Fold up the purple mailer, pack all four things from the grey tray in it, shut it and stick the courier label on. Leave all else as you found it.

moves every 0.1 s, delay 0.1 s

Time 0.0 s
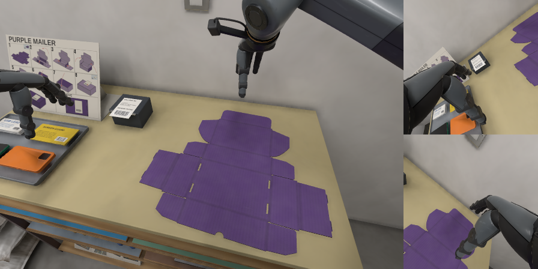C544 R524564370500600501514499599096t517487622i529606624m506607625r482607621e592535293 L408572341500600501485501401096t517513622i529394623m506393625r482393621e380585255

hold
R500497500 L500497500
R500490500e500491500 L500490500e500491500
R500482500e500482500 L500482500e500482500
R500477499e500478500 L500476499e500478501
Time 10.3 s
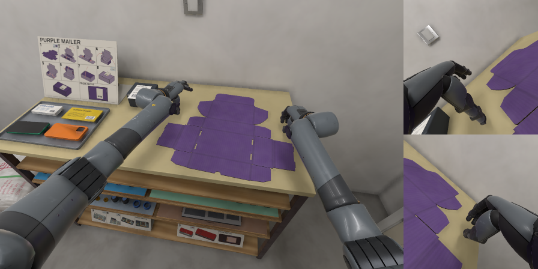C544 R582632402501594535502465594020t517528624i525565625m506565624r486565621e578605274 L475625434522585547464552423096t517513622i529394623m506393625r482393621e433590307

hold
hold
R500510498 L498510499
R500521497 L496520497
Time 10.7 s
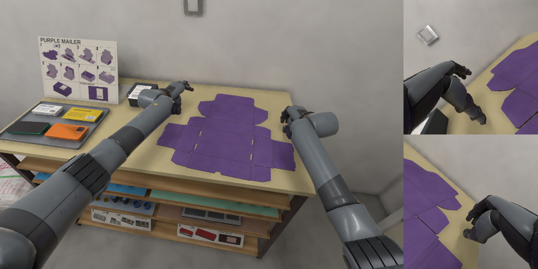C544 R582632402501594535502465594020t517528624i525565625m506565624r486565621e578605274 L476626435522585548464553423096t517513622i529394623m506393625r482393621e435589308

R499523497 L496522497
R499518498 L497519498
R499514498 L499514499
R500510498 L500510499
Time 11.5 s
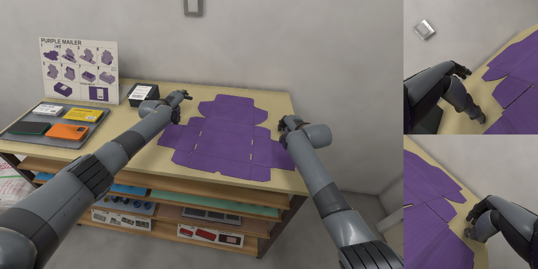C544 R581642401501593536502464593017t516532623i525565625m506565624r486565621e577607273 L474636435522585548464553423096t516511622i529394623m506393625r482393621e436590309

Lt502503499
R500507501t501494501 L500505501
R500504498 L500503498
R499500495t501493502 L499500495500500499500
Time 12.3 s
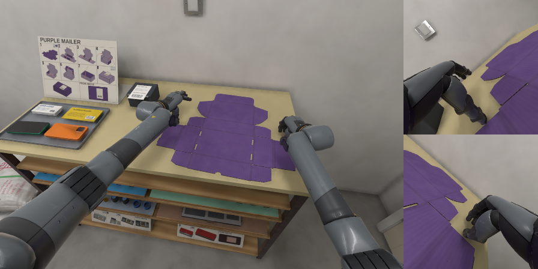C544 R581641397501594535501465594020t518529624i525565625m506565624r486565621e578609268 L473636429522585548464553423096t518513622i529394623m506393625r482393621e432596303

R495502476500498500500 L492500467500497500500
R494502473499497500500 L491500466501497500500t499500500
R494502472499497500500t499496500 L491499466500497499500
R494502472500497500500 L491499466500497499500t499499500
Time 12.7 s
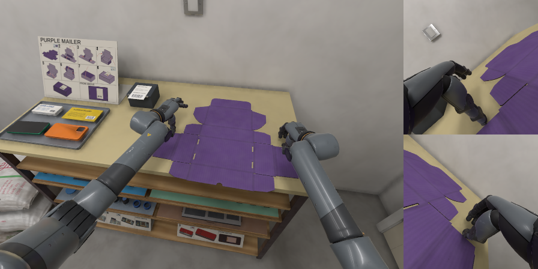C544 R578641387500594535498465594021t518527624i525565625m506565624r486565621e580613259 L470636415520585549467553422096t518514622i529394623m506393625r482393621e427608288

R494502472500497500500t498496500 L491500466500498500500
R494501473499497500500t499497501 L492501466500498500500
R494501476499497500500t499497501 L492500468500497500500
R495501479 L493500471
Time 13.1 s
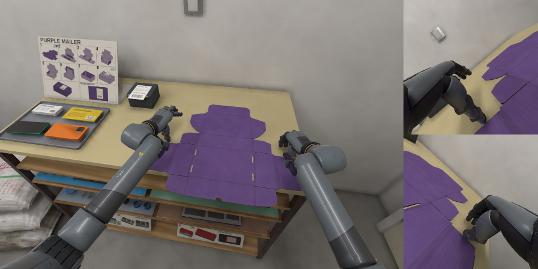C544 R575641374498594535493465593022t517527624i525565625m506565624r486565621e582617246 L466635398519585550471553421096t517512622i529394623m506393625r482393621e423617269

R497502484500498500500 L494500478500499500500t500501500
R498500490t500495500i500503500m500503500r500503500 L496499485500499500500
R499493498t500489500i501508500m500508500r499508500 L500492495499499500500
R500484505499500501500t500488500 L503485501498500499500
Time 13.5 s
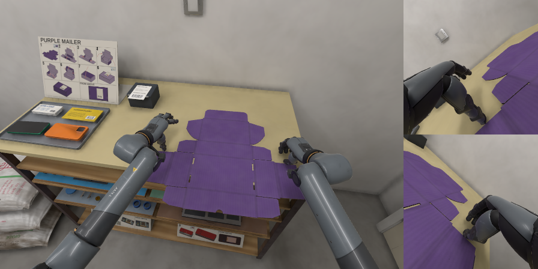C544 R574640369498594535491465593025t516525624i525566625m506566624r486567621e583618242 L463635390517585551473553420096t517513622i529394623m506393625r482393621e422619263

R501480509497502505500t500494500 L511486493496502497500
R501483509494503509500t500501500 L519490479492503494500
R501489507492505512500t500504500 L525496468489503492500
R501494506491506514500 L529500462488504490500
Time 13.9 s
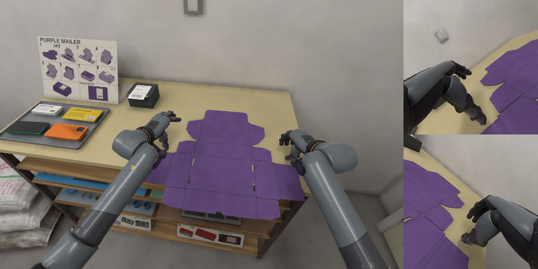C544 R574634371492595531496469595039t516517624i526573625m506572624r485573621e584616246 L468630385523587544473549417096t517513622i529394623m506393625r482393621e420618262

R500496506491506515500 L530502460487504490500
R500497506491506515500 L530503460487505490500
R500497506491506515500 L530503460487505490500
R501497505491506515500 L531502460487504490500
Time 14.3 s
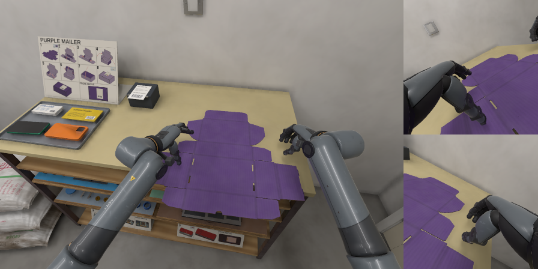C544 R573632374470594518512485598036t517520624i526573625m506573624r485573621e583614256 L484631365540589524475535410096t517513622i529394623m506393625r482393621e422621253

R501497505491506515500 L531502460487504490500
R500497505491506515500 L530503460487505490500
R500497506491506515500 L527503464488505490500
R500498506490506515500 L525503468489504491500
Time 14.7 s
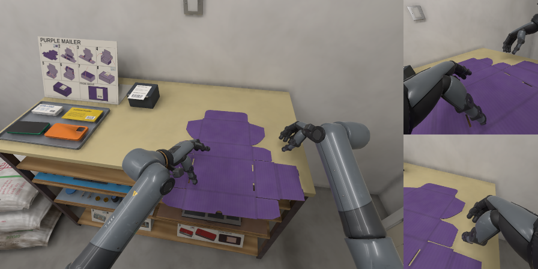C544 R573630376452587510521501598036t517521624i526573625m506573624r485573621e582612261 L496631349553585506474523406096t517513622i529394623m506393625r482393621e424622248

R500498505490507515500 L520502474491503493500
R501498505491507515500 L515501480494502495500
R500499505491506515500 L508501489497501497500
R500499505491506515500
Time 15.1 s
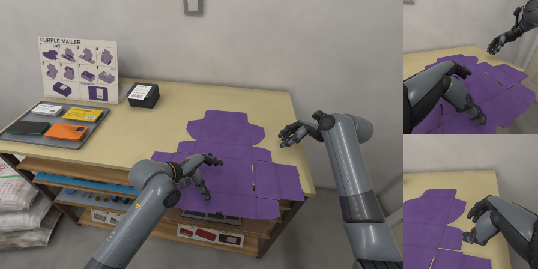C544 R572629378434575503528521594036t517521624i526573625m506573624r485573621e581609267 L506632337562578493471514405096t517513622i529394623m506393625r482393621e427623242

R500498505491506514500
R500498505491506514500
R500499504491506515500 L500500500
R500499504491506515500
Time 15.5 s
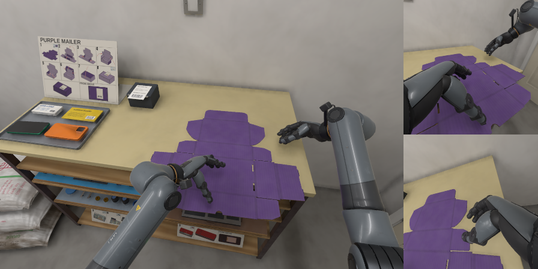C544 R571628380419558500529541587036t517521624i526573625m506573624r485573621e580605272 L507632336563578492471513405096t517513622i529394623m506393625r482393621e427623241

R499499504491506515500
R499499504491506515500
R499499505491506515500
R499499504490506515500
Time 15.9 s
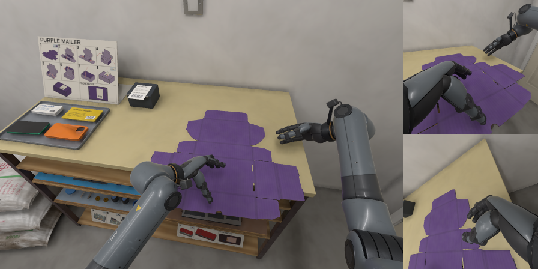C544 R571627382407537501525559577036t517521624i526573625m506573624r485573621e579602276 L507632336563578492471513405096t517513622i529394623m506393625r482393621e427623242

R500499504490506515500
R500499504491507514500
R499499504491507515500
R498499503491506515500
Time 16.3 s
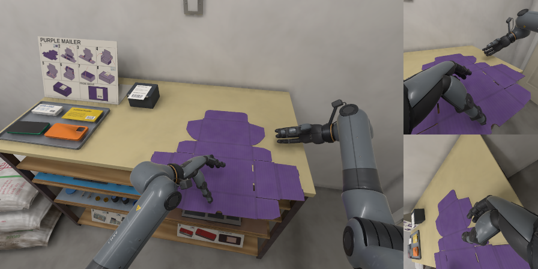C544 R570626384401513508515576563036t517521624i526573625m506573624r485573621e578598281 L507632336563578492471513405096t517513622i529394623m506393625r482393621e427623242

R498499503492505514500
R498500503492505512500
R499499502494504510500
R499499502496503507500
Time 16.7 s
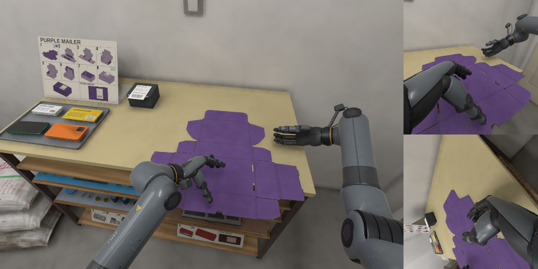C544 R569625386401496514504585553036t517521624i526573625m506573624r485573621e578597282 L507632336563578492471513405096t517513622i529394623m506393625r482393621e427623242

R500500501497502504500
hold
hold
R500500499 L501508499
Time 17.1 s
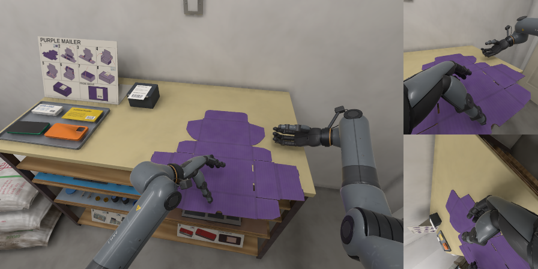C544 R569624386402489518499587549036t517521624i526573625m506573624r485573621e577596283 L507632336563578492471513405096t517513622i529394623m506393625r482393621e427623242

L502516499
L502518498502501500500
R499500500 L501516498504501500500
R499500499 L500511497507500499500
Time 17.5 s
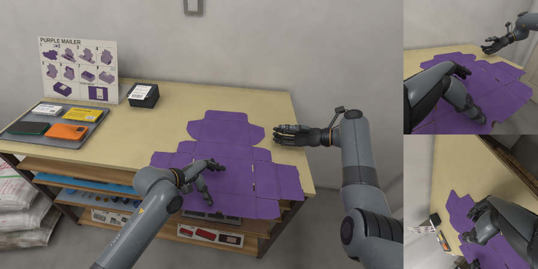C544 R569624386402489518499587549036t517521624i526573625m506573624r485573621e577597283 L507638336562578493471514405096t517513622i529394623m506393625r482393621e427623240

L500507496510500498500
R500500499 L500505496511500498500
L500505497511500499500
L500505497511500499500
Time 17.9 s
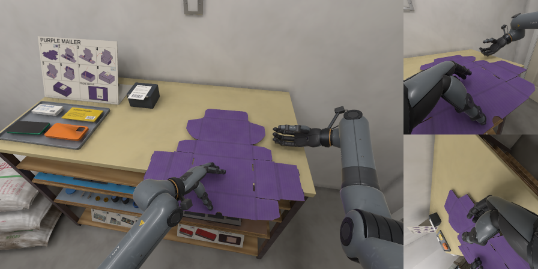C544 R569624386402489518499587549036t517521624i526573625m506573624r485573621e577597282 L507642335564577503471528408096t517513622i529394623m506393625r482393621e426622234

L500505497511499498500
R499500499 L499505498511499498500
L500505498511500498500
L500506498511500498500
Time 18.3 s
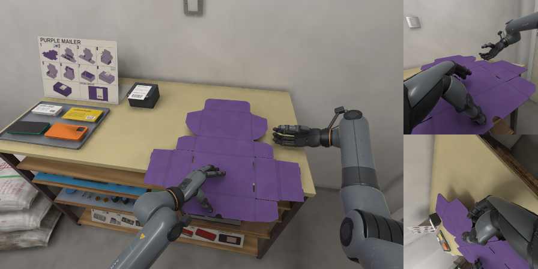C544 R569624386402489518499587549036t517521624i526573625m506573624r485573621e577597282 L507644334565574516472543414096t517513622i529394623m506393625r482393621e424621229

L500505498511500498500
R500501500 L500505498510500499500
R498500500 L500504499508500499500
R485498502 L500502499t499499500
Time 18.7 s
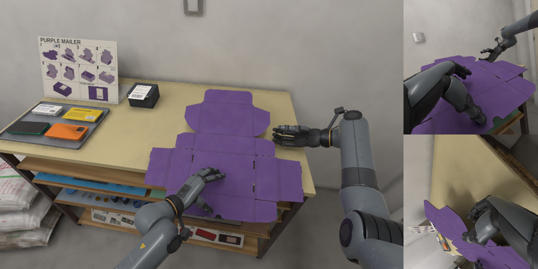C544 R569625386402489518499587549036t517521624i526573625m506573624r485573621e577597282 L507646334566569528473557423096t517513622i529394623m506393625r482393621e421620228

R471497505
R462496507e490511493
R460495508e497510492
R465497506e496507495 L500498501496500500500
